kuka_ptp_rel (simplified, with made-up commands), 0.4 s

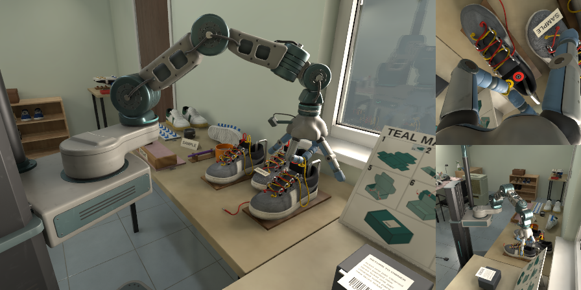R joints -8 67 47 70 0 63 -43, 472 -399 135, 0 0 -100, 96 -28 0, 8, tips 0 -14 126, 118 0 144, 0 13 126, -118 0 144. Torso joints 591. Base. Camera -229 -583 456, 77 54 -35, 58 -82 0

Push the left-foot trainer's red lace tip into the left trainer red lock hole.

PTP_REL {A1 0.53, A2 -0.66, A3 -1.73, A4 -0.47, A5 -0.01, A6 2.20, A7 0.16}
GRIP(13.8)
SET_index({index_x 3.0, index_y 0.0, index_z -3.0})
SET_middle({middle_x 0.0, middle_y -0.2, middle_z 0.5})
SET_ring({ring_x -1.6, ring_y 0.0, ring_z -1.5})
